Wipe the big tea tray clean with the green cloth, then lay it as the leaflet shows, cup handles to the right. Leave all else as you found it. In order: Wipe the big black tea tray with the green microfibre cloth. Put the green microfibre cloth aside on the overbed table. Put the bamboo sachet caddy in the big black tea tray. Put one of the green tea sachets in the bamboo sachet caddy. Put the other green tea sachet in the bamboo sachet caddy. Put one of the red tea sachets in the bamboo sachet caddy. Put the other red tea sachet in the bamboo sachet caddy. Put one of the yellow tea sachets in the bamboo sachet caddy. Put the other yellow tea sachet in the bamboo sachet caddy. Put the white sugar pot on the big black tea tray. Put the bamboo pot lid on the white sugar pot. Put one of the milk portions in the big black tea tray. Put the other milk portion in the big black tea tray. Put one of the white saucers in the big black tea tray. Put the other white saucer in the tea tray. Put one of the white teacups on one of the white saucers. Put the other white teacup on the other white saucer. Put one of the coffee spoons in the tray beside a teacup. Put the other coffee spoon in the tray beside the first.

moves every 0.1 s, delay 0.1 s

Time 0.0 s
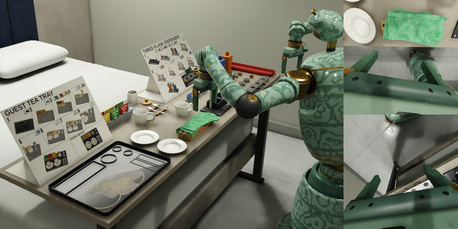C525 R660683777500600500419500442110e728628801 L539681662500600499571500570110e572654604

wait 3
L501501501
L501502502501500499500
L500502502
R501499499 L500503503501500499500e498505501
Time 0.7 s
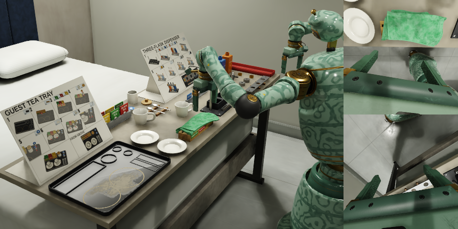C525 R660683777500600500419500442110e728628801 L539682662501600500571499570110e572654604

L501504504501500499500e497507502
L501504505501500498500e496506503
L501504506502500498500e497505503
L501505507502500498500
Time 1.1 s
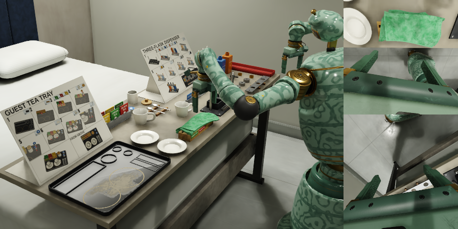C525 R660683776500600500419500442110e728628801 L539684665503600502571496570110e570657606

L501505507502500498500
L501505508
L501505509501501499500
L502505511502501498500
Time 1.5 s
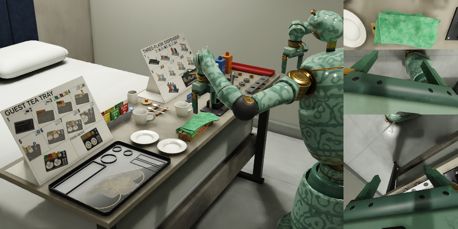C525 R660682776500600500419500442110e728628801 L539686668506600504571493570110e569657607

L501504512502501498500
L501504512
L501503512501501499500
L501502512
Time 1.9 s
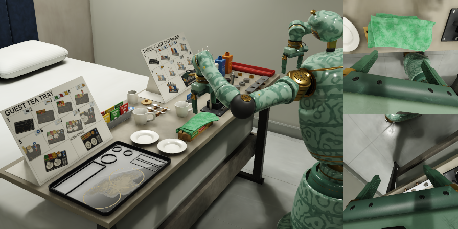C525 R660683777500600500419500442110e728628801 L540688673508599506572490569110e567656610

L500501512501501499500
L500500512
L500500512500501500500
L500499511
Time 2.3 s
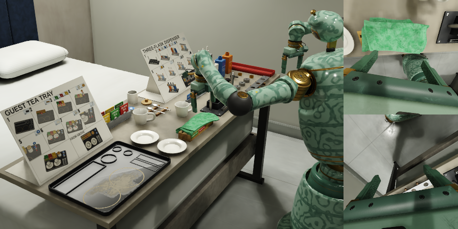C525 R660683777500600500419500442110e728628801 L540689679509599506573489568110e565655613

L499498510
L498497508500500501500e496497507
L498497507499500502500e496496506
L498497507e496495506
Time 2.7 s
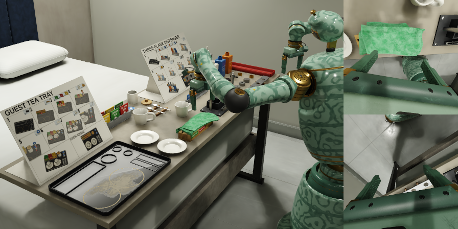C525 R660683777500600500419500442110e728628801 L539688683508600505573491568110e563653616

L498496505499499501500e497495506
L497496504499499502500e497496505
L496496503499498502500e497497505
L496495501499498502500e498497504
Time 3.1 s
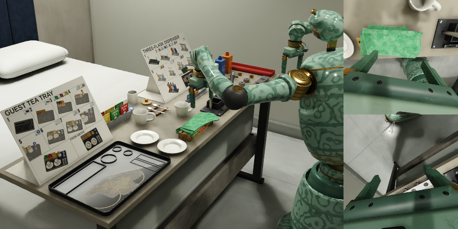C525 R660683777500600500419500442110e728628801 L537687685506600504572493569110e561651619

L496495500499498502500e498498503
L496496499499497502500e498498503
L496496498499497502500e499498502
L496496497499497502500e499498501
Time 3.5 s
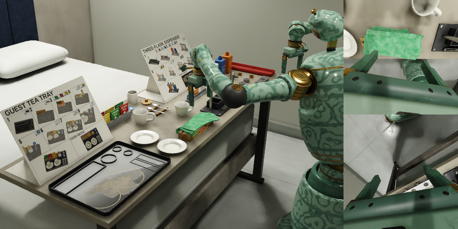C525 R660683777500600500419500442110e728628801 L535685685503600502569496572110e561650619

L496497496499497501500e499499501
L496498496499497501500e499500501
L496498496499497501500e500500500
L496498496499497501500e500500500
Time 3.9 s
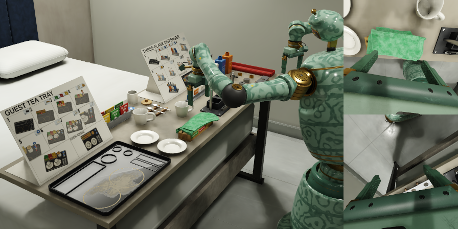C525 R660683777500600499419500442110e728628801 L533684683502600501566498575110e561650620

L497498496500497501500e500500500
L497498496500498501500e500501499
L497499496500498501500e500501499
L498499497500498500500e500501500
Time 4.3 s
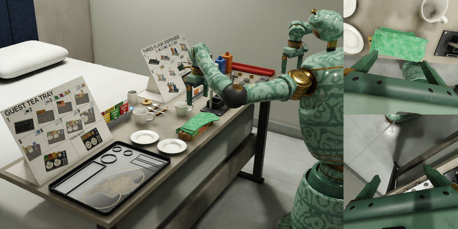C525 R660683777500600499419500442110e728628801 L532683682500600500563500577110e561651619

L499499497500498500500e499504500
L499499497500498500500
L499500498
L499499498500499500500
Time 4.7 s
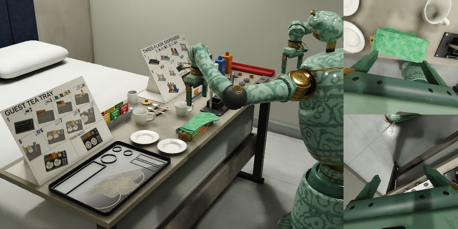C525 R660683777500600499419500442110e728628801 L531683681500600500561499579110e561652619

hold
R500500500
hold
hold
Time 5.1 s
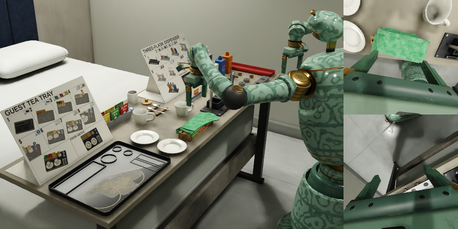C525 R660683777500600500419500442110e728628801 L531683680500600500561499579110e561652619

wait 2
L500513499499500501480
L500527499
L500535499
L500536499
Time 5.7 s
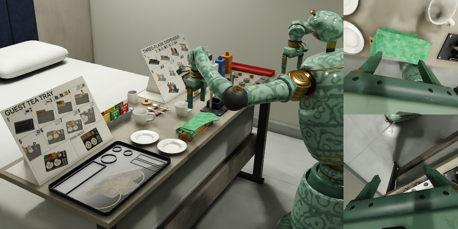C525 R660683777500600500419500442110e728628801 L531691680500600499561501579090e562654617

L500530499501499501500
L500521499
L501510499
L501503500500500500500
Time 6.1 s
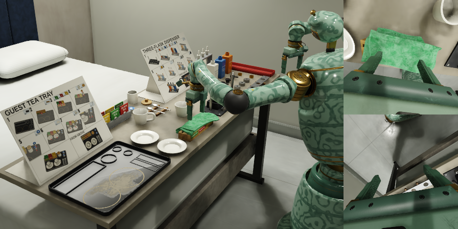C525 R660683777500600500419500442110e728628801 L531702680499600500560501580090e563655615

hold
hold
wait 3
L500498499
hold
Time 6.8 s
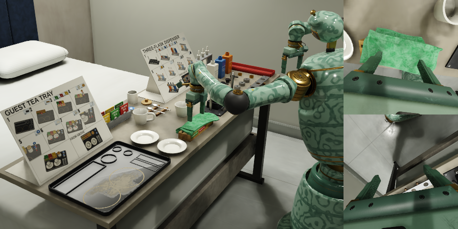C525 R660683777500600500419500442110e728628801 L531703680499600500560501580090e563655616

hold
hold
L501496502500501500500
L501494504500503500500
L501498504
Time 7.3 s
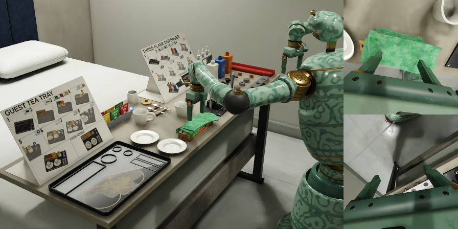C525 R660683777500600500419500442110e728628801 L531701681499600500562501579090e563655616

L501504503
L501505501500501499500
hold
hold
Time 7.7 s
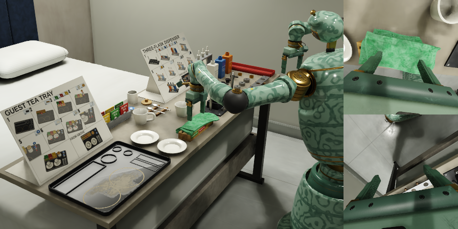C525 R660683777500600500419500442110e728628801 L531703682500600500563500578090e562655617

hold
L501499498
L503499497
hold
hold
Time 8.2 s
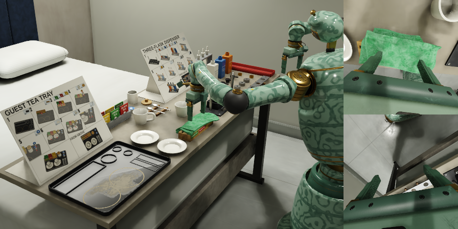C525 R660683777500600500419500442110e728628801 L532703681500600500563500578090e563655616

L500500499
hold
L500501499
L501507500500500501500
L501514500
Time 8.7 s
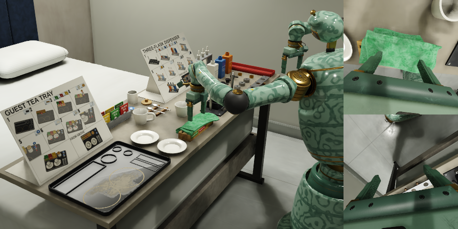C525 R660683777500600500419500442110e728628801 L532703681500600500563500578090e563655616

L500514500
L500510499
L500506499
L501504499
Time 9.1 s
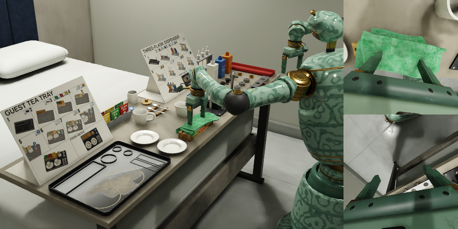C525 R660683777500600500419500442110e728628801 L532708681500600500563500578090e563656616

hold
L500502499500500500490
L500502499499500500490
L501502499499500500490
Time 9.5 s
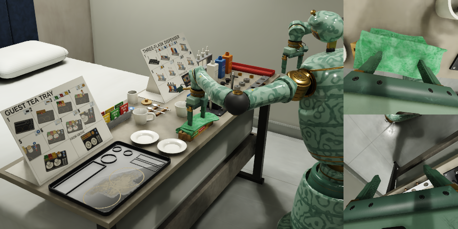C525 R660683777500600499419500442110e728628801 L532709681500600501563500578080e563656615

L501502499499500500494
L500502499
hold
L500503499499500500490
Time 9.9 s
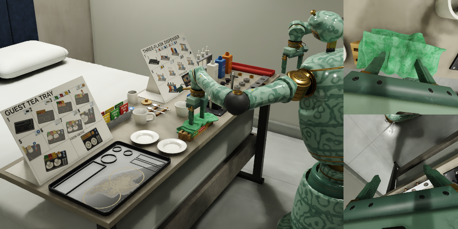C525 R660683777500600499419500442110e728628801 L532709681500600500563500578075e563656615

L500503499500500500490
L500502499500500500495
hold
L500502499499500500490
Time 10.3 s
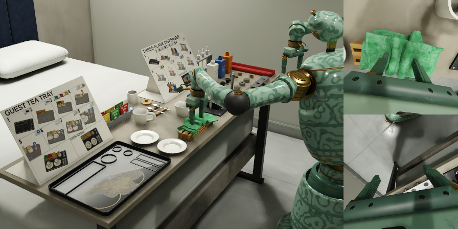C525 R660683777500600500419500442110e728628801 L532709681500600501563499578060e563656615

L500502499499500500490
L500503499499500500494
hold
L500502499
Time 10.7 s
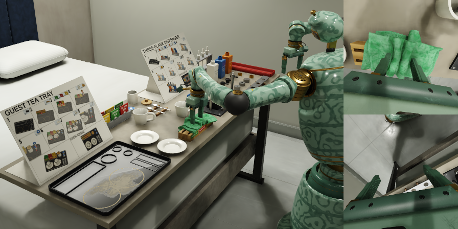C525 R660683777500600500419500442110e728628801 L532709681500600500563500578045e563656615

hold
L500502499499500500490
L500503499499500500490
L500503499500500500495
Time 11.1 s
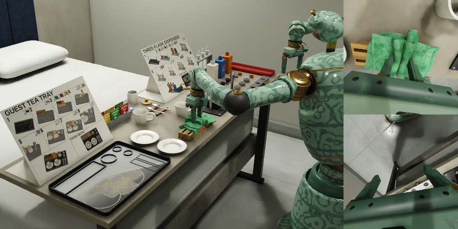C525 R660683777500600500419500442110e728628801 L532709681500600500563500578035e563656616

L501502499
hold
hold
L500502499499500500490
L500503499499500500490
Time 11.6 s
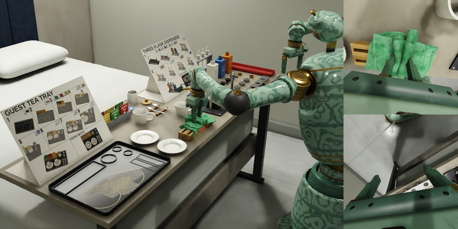C525 R660683777500600500419500442110e728628801 L532709681500600501563500578021e563656615

L500503499499500500492
hold
L500502499500500500491
L501502499500500500491
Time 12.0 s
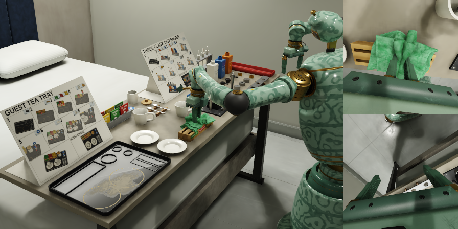C525 R660683777500600500419500442110e728628801 L532708681500600500563500578015e563656616

L501503499500500500492
L500503499499500500492
L500503499499500500493
hold
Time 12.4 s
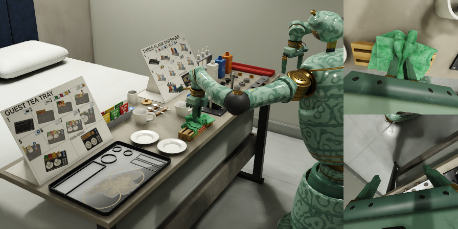C525 R660682777500600500419500442110e728628801 L532708681499600500563501578015e563656616

hold
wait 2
L501489499
L501475499500500499500
L501467500
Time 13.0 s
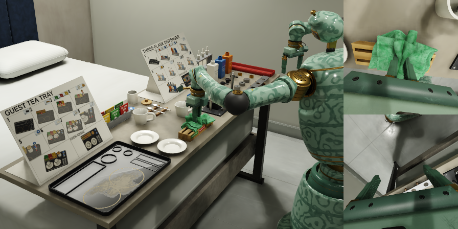C525 R660683777500600499419500442110e728628801 L532705681499600500563501577015e563655616

L501465500
L500465500
L500464500
L501464500
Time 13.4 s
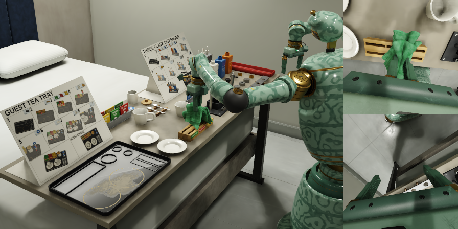C525 R660682777500600500419500442110e728628801 L532691681500600500563500577015e562653618

L501466500
L500475500
L500485500
hold
